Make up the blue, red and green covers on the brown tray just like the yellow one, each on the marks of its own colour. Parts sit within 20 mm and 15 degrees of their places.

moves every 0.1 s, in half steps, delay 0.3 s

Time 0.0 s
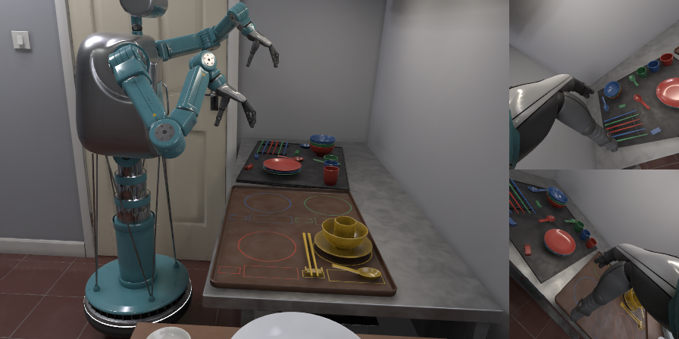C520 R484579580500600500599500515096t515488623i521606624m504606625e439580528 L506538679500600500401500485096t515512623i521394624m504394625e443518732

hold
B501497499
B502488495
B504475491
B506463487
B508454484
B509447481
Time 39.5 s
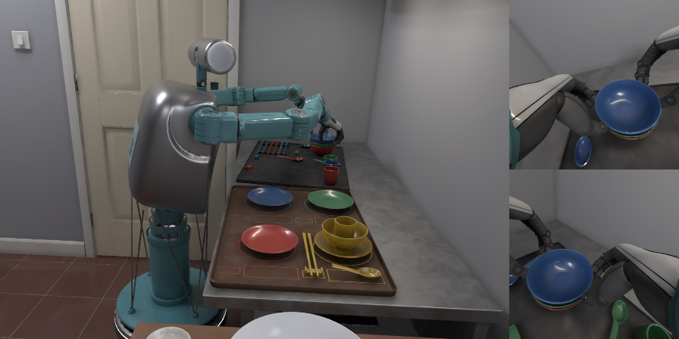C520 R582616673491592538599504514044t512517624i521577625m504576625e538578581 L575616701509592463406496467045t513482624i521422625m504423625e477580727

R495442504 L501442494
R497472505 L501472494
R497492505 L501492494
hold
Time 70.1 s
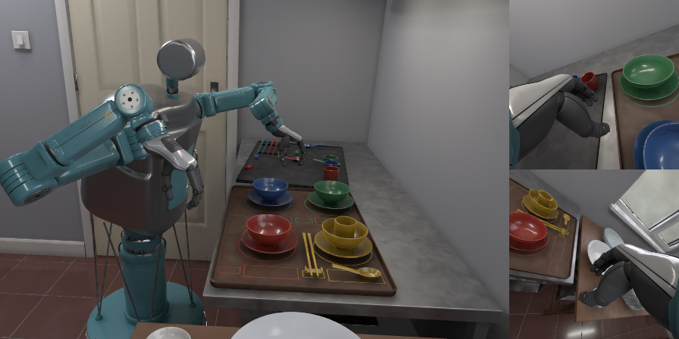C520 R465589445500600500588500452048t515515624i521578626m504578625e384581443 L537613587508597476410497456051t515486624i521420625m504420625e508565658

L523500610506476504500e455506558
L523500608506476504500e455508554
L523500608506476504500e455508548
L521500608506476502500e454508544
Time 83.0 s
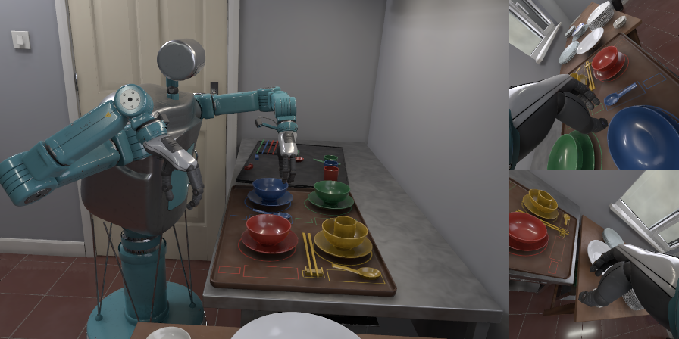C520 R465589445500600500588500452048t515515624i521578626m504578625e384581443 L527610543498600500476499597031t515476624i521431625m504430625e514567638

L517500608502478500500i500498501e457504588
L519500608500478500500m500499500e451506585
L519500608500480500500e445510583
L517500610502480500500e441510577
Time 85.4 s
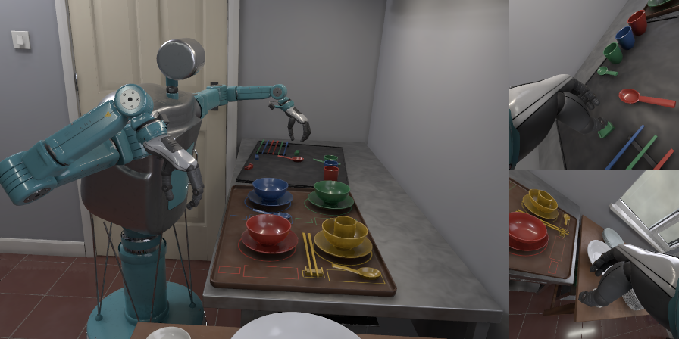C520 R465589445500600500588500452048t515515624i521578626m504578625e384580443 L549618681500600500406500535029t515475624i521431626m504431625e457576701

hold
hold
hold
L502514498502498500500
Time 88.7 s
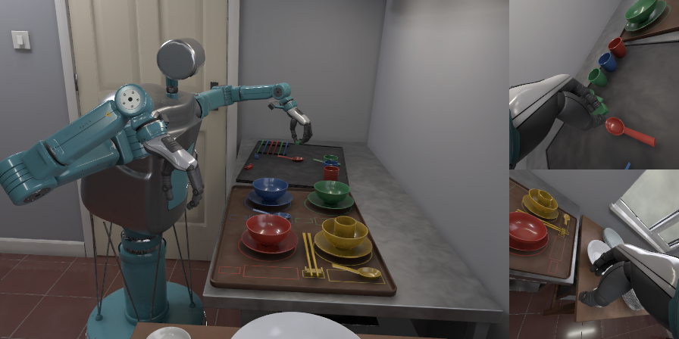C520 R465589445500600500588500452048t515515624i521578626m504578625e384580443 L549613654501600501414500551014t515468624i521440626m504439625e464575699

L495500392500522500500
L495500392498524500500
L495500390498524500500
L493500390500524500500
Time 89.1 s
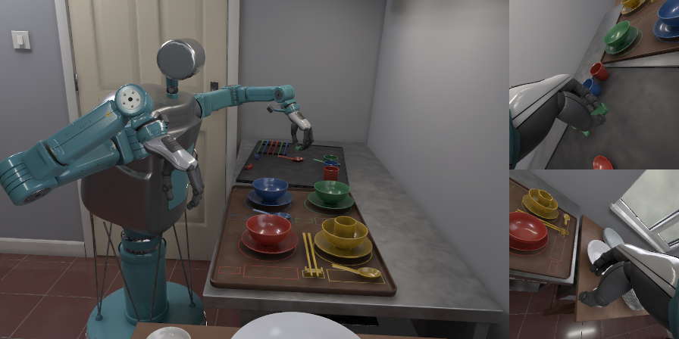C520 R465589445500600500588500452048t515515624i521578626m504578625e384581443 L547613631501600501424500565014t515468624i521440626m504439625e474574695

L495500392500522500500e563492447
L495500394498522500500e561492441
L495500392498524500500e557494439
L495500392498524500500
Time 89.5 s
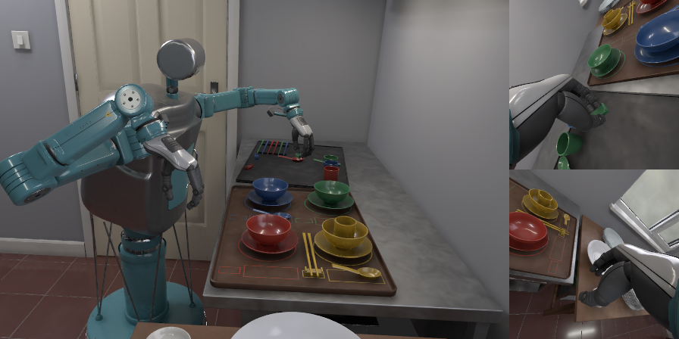C520 R465589445500600500588500452048t515515624i521578626m504578625e384581443 L546613608501600501437500577014t515468624i521440626m504439625e488574686

L495500392500524500500
L493500392500522500500
L493500392500522500500
L495500392498524500500e539496412
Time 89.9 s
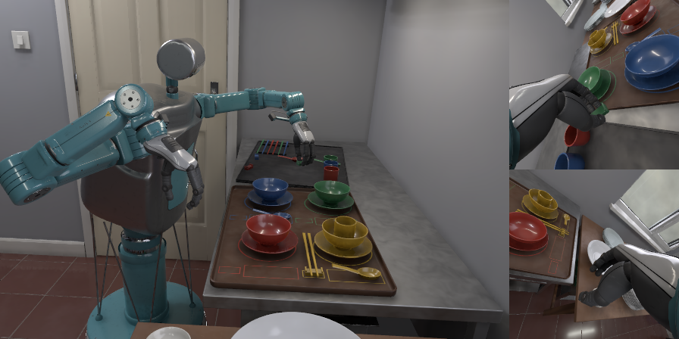C520 R465589445500600500588500452048t515515624i521578626m504578625e384580443 L545613585500600500451500587014t515468624i521440626m504439625e501573673

L495502392498524498500
L495504392500522498500
L495510392500522500500
L495516394498524500500
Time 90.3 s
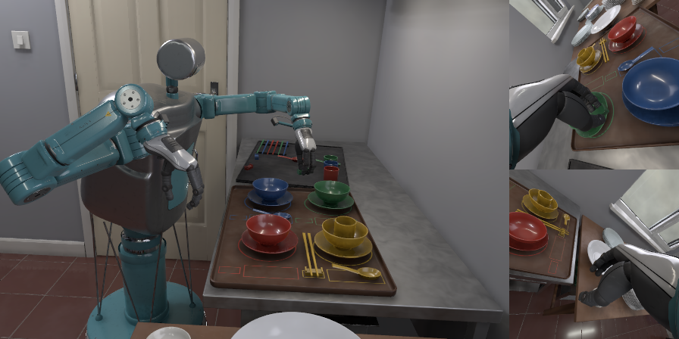C520 R465589445500600500588500452048t515515624i521578626m504578625e384580443 L544613562500600500467500594014t515468624i521440626m504439625e511573654

L493524396498524498500
L495538402500522498500e499520400
L495552412500522500500e491526404
L497566436498520500500e489536424
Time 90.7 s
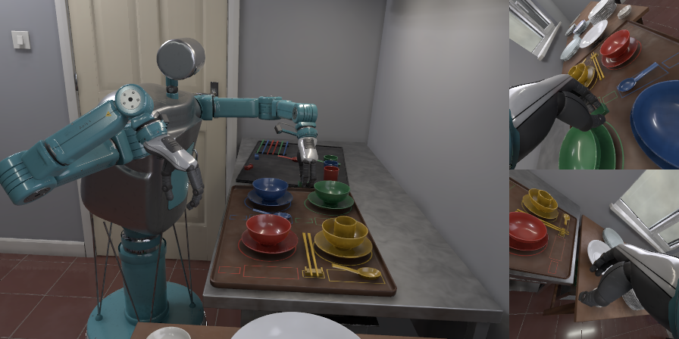C520 R465589445500600500588500452048t515515624i521578626m504578625e384580443 L543615539500600500483500599014t515468624i521440626m504439625e515575632

L498568462498518498500
L500560484
L500544494500504500500
L500524500
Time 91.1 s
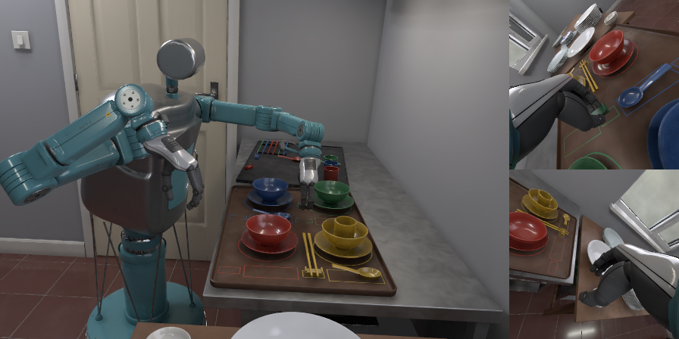C520 R465589444500600500588500452048t515515624i521578626m504578625e384580443 L542627522500600500499500600014t515468624i521440626m504439625e514581612

hold
hold
Lt500493498i500506498m500502500
Lt500498499i500502499m500501500
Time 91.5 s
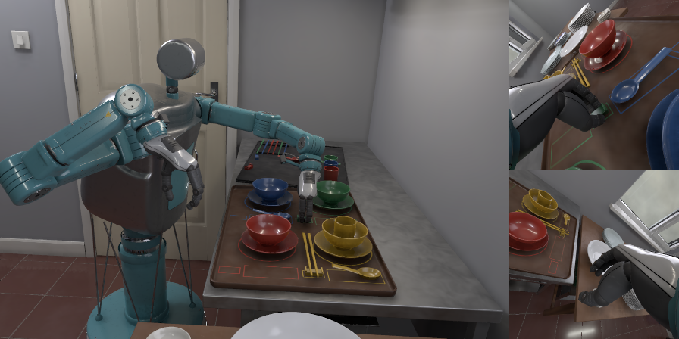C520 R465589445500600500588500452048t515515624i521578626m504578625e384580443 L541635521500600500502500600014t515468624i521440626m504439625e513586609

Lt500501500i500499500m500499500
Lt500501500i500498500
Lt500501500i500498500m500498500
Lt500502500i500497500m500497500
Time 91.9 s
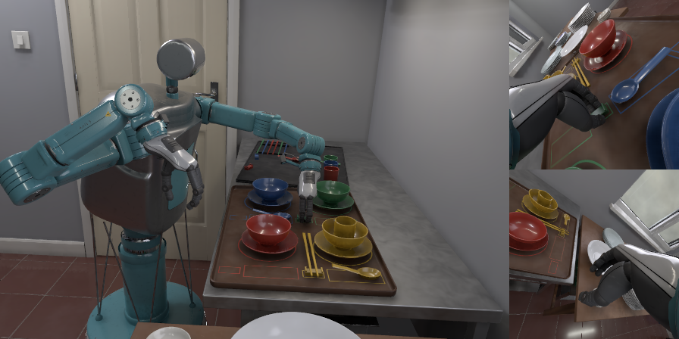C520 R465589445500600500588500452048t515515624i521578626m504578625e384580443 L541635521500600500502500600015t515469624i521440625m504439625e513586609

Lt500505500i500494500m500495500
Lt501504500i500494500
Lt501502500i500496500
hold
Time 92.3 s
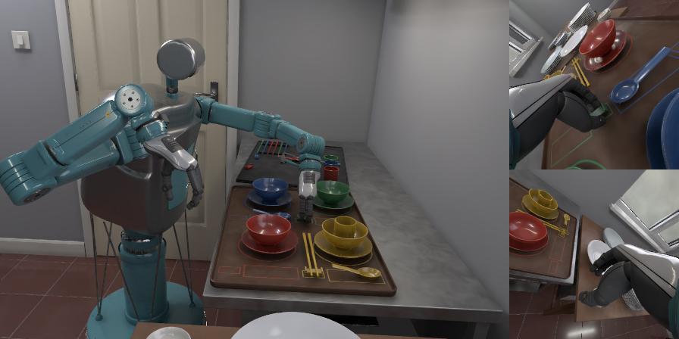C520 R465589445500600500588500452048t515515624i521578626m504578625e384580443 L541635521500600500502500600020t514471624i521437626m504436625e513586609

L500496500
L502470500500498500500
L502440506500494500500t500503500i500497500m500497500
L508420526500484500500t500508500i500492500m500491500
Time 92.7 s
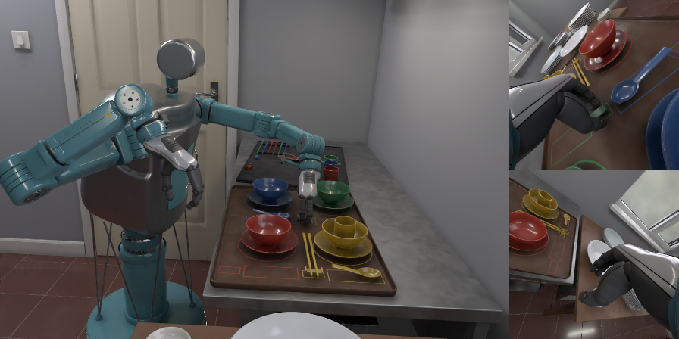C520 R465589445500600500588500452048t515515624i521578626m504578625e384580443 L541635521500600500502500600027t515474624i521432626m504433625e513586609

L517418550500476500500t500514500i500487500m500486500e513448560
L525430572500474500500t500516500i500484500m501484500e511452576
L529448588500474500500t500512500e507466586
L533464598500474500500e501480592
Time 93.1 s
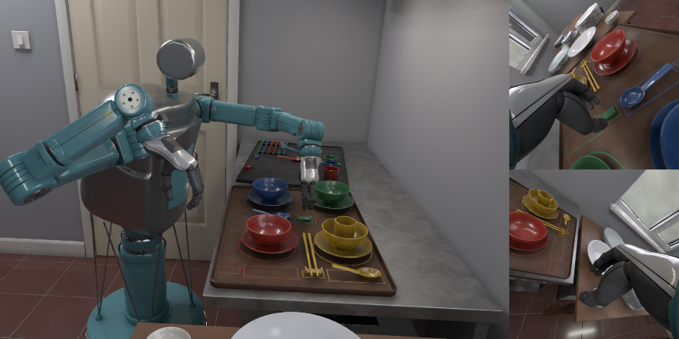C520 R465589444500600500588500452048t515515624i521578626m504578625e384580443 L543622525500600500494500600036t515479624i521427626m504427625e514581612

L535476604500474500500e497486588
L535486606500474502500e491490588
L535494606500474502500
L535498604500474500500
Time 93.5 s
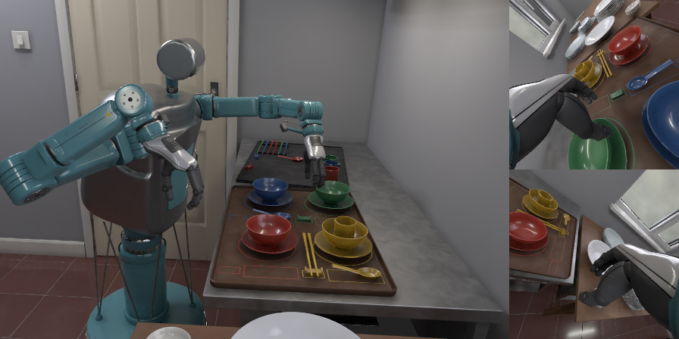C520 R465589445500600500588500452048t515515624i521578626m504578625e384580443 L549612544501600500475501597064t515492624i521413626m505414625e515573630

L535498604502474500500
L535500606502474500500
L537500606500474500500e473496564
L537500606500474500500
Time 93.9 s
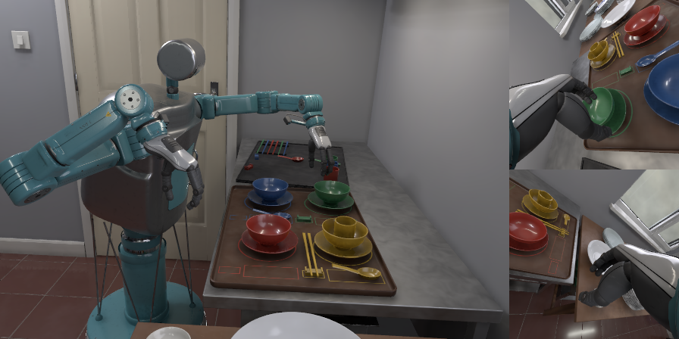C520 R465589445500600500588500452048t515515624i521578626m504578625e384581443 L557610566501600499457501590064t515493624i521413626m505414625e513572649

L535500604500474500500
L535502604502474500500
L535502606502474500500
L535504606500474500500e472498540
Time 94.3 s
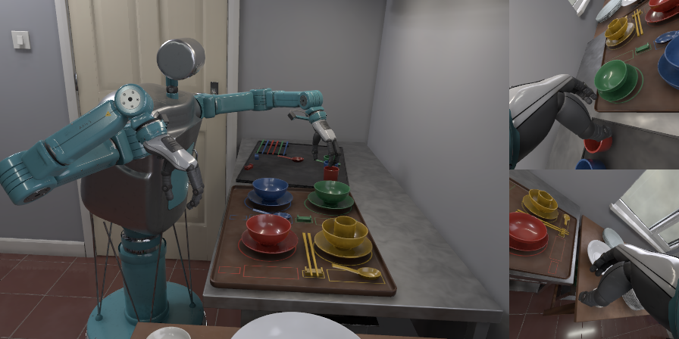C520 R465589445500600500588500452048t515515624i521578626m504578625e384580443 L564610589501600500440501580064t515493624i521413626m505414625e507572663

L535506604500474500500
L535508602500474500500
L533512596500476500500
L527520578500480500500
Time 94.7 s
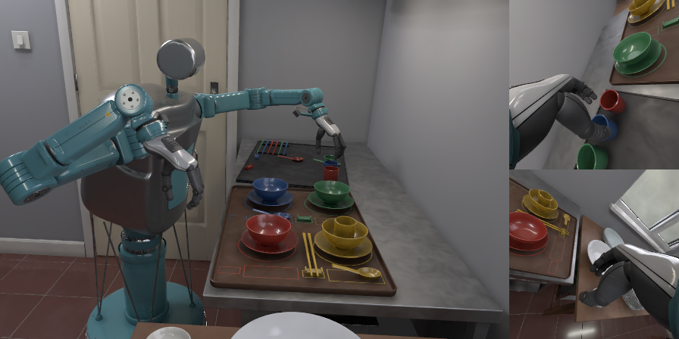C520 R465589445500600500588500452048t515515624i521578626m504578625e384580443 L572611611501600500426501567064t515493624i521413626m505414625e500573673

L519526558502484500500
L510518530502490500500
hold
L500500500
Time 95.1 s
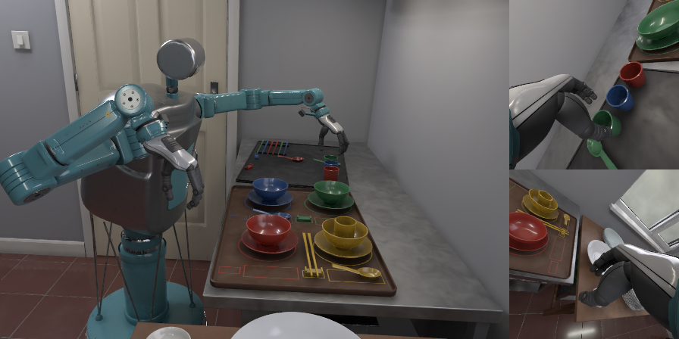C520 R465589445500600500588500452048t515515624i521578626m504578625e384580443 L578614630501600500416501554064t515493624i521413626m505414625e496575678

hold
hold
L498520498
L498540498
L500544500
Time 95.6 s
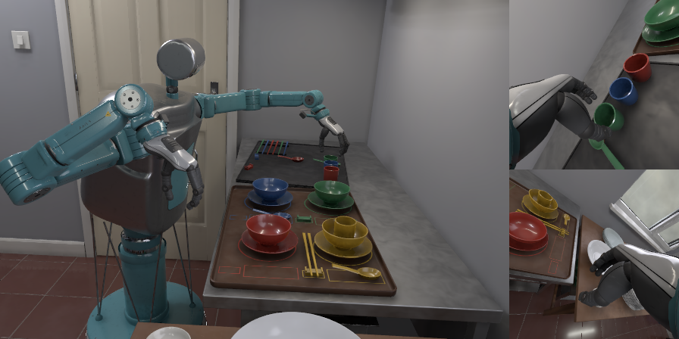C520 R465589445500600500588500452048t515515624i521578626m504578625e384580443 L579616632501600500414500551064t515493624i521413626m505414625e496575679

L500532500t500495500i500502500m500503500e498506502
L500520500t500490500i500508500m500508500
Lt500488500i500511500m500512500
L500504500t500495500i500511500m500505500
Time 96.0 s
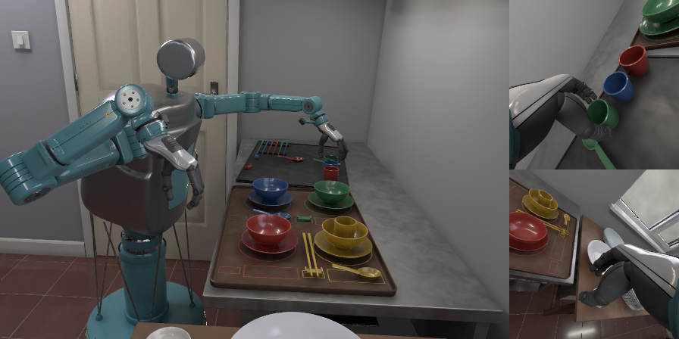C520 R465589445500600500588500452048t515515624i521578626m504578625e384580443 L579623632501600500414500552064t515493624i521413626m505414625e495578679

Lt500502500i500505500m499500500
L500500500500500502500t500496500i500501500m500501500
Lt501489499i500503499m500503499
Lt501484498i500506499m500504499
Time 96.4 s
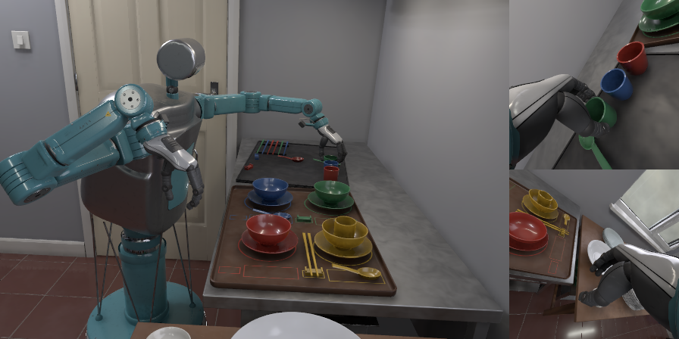C520 R465589445500600500588500452048t515515624i521578626m504578625e384580443 L579625632501600500414500552049t515486624i521422626m504422625e495578679

Lt501486498i500507499
L500494500t500486498i500509499m500506499
L500486500
L500464500
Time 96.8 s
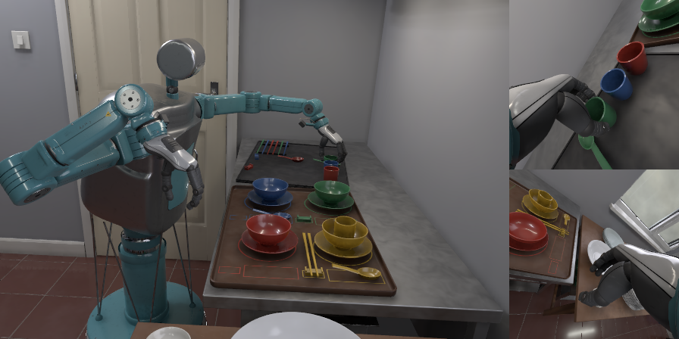C520 R465589445500600500588500452048t515515624i521578626m504578625e384580443 L579625632500600500414500552047t515484624i521422625m504421625e495578679

L500448500t501487498
L500460500
L500484500
hold
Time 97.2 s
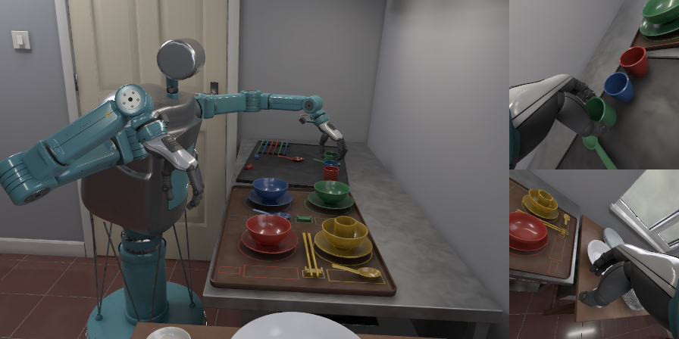C520 R465589445500600500588500452048t515515624i521578626m504578625e384581443 L579620632500600500414500552047t515484624i522422626m504422625e495577679

hold
L500468498
L498438492
L494432462e512468484
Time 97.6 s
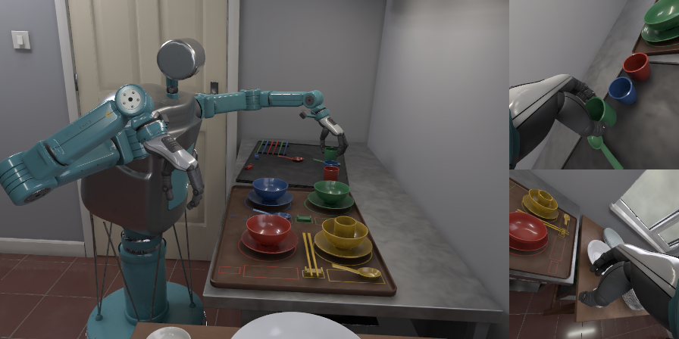C520 R465589445500600500588500452048t515515624i521578626m504578625e384580443 L579616632500600500414500552047t515484624i522422626m504422625e496575679

L489448428e520470474
L485470402e526482466
L483488392e530488460
L483496390e530490456
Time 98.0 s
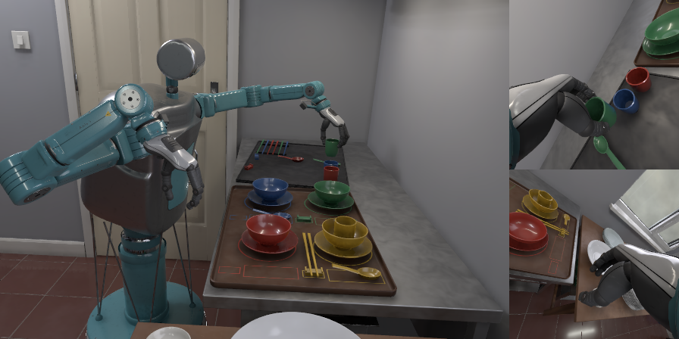C520 R465589445500600500588500452048t515515624i521578626m504578625e384580443 L578605627500600500414500552047t515484624i522422626m504422625e497571677

L483500390498500498500e531488450
L483500390e531488444
L483500390e531490438
L483500390e531490430
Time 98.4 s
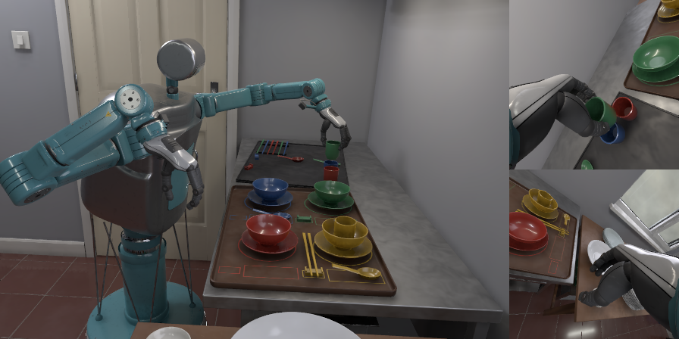C520 R465589445500600500588500452048t515515624i521578626m504578625e384581443 L574603604500600500414500551047t515484624i522422626m504422625e503568669

L485502390e529490424
L485502390e525492420
L483506390e521496418
L483516394e517500416
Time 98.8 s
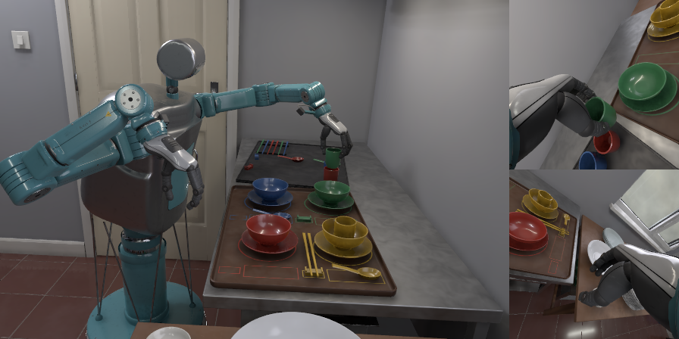C520 R465589445500600500588500452048t515515624i521578626m504578625e384580443 L571603581500600500414500551047t515484624i522422626m504422625e509566656

L485530402e511510424
L491552438e507522452
L496570474e506532482
L498566496
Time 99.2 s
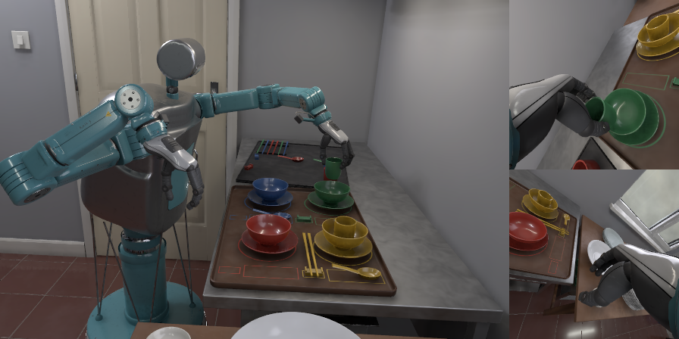C520 R465589445500600500588500452048t515515624i521578626m504578625e384580443 L567605558500600500414500551047t515484624i522422626m504422625e514565638

L500548500
L500522502
L500508502
hold
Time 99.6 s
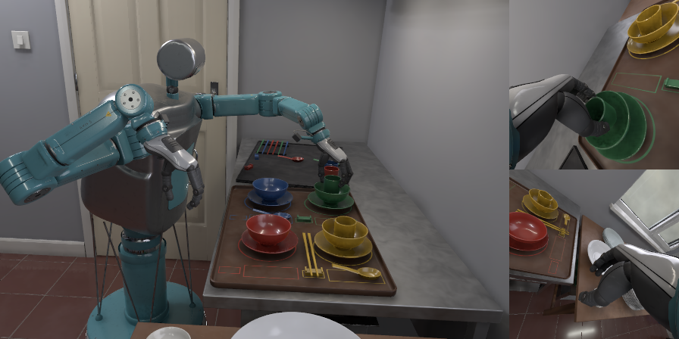C520 R465589445500600500588500452048t515515624i521578626m504578625e384580443 L566618552500600500414501551047t515484624i522422626m504422625e515570632

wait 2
Lt500493499i499504499m500503499
Lt500501500i500501500m500501500
L500500500i500499500m500499500
Lt500501500i500498500m500498500
